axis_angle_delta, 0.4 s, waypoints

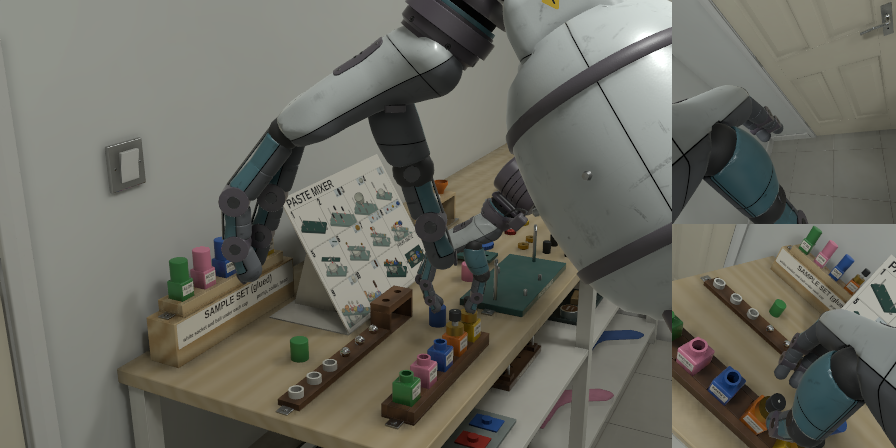R 530 -405 123, 0 0 -100, 97 -26 0, 40, tips 21 28 153, 33 88 154, 9 88 154. L 698 398 518, 0 0 -100, -100 0 0, 119, tips 21 14 152, 30 -130 154, 6 -130 154. Base. Camera 681 991 733, 4 -95 -31, -100 -3 -3

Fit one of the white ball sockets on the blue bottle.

right position: 8.1 1.5 3.2; rotation: -0.05 -0.11 0.99 2.3; gripper: 3.3; thumb: 0.1 0.8 -0.1; index: 0.0 -0.4 -0.1; middle: 0.1 -0.4 -0.1
left position: 0.0 0.0 0.0
base: 0.0 0.0 0.0
